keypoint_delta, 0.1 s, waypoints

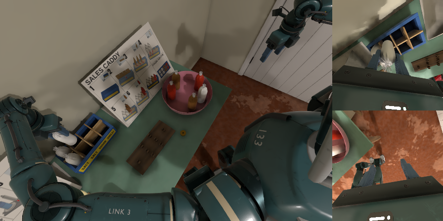R 410 531 513, -1 100 1, 87 0 49, 70. L -435 576 195, 0 100 1, 98 -1 21, 39. Base. Camera 762, -5 89 45, 100 5 0

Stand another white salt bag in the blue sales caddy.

R500500500 L500530500491500498509500502 B500500500
